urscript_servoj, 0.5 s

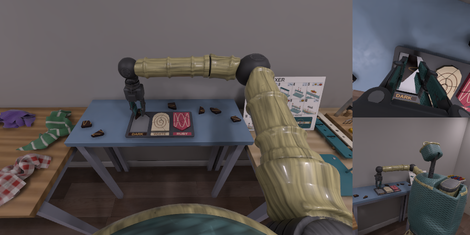R joints 97 28 84 99 -84 -87 88, 737 5 64, 0 0 -100, -30 -95 0, 29. Torso joints 573. Head -16 44. Camera 129 -22 565, 69 -20 -69, -28 -96 0
servoj([1.7003, 0.4899, 1.4703, 1.7268, -1.4625, -1.5181, 1.5347])
rq_move(189)
set_torso([0.573])
set_head([-0.2806, 0.7627])

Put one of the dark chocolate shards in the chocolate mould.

servoj([1.6766, 0.4531, 1.4689, 1.7143, -1.4824, -1.5005, 1.5230])
rq_move(198)
set_torso([0.576])
